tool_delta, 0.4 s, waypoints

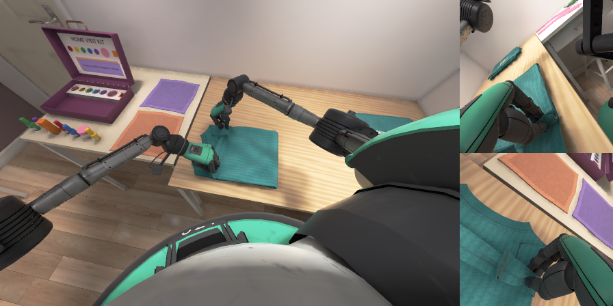R -21 536 470, 23 97 -7, -94 24 25, 4, tips 15 33 125, 23 52 126, 4 51 126, -12 48 122, -27 49 110. L -61 535 252, 27 96 -3, -95 27 14, 3, tips 15 -34 125, 20 -52 126, 5 -51 126, -13 -48 122, -28 -49 109. Base. Head -20 56. Camera 573, 1 85 52, 100 -2 0

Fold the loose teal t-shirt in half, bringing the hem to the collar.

R501500500496500500528t499485500i497524500m499523500r499531501l499529500 L500500501495500500527t500516500i501479500m499477501r500474501l500472501
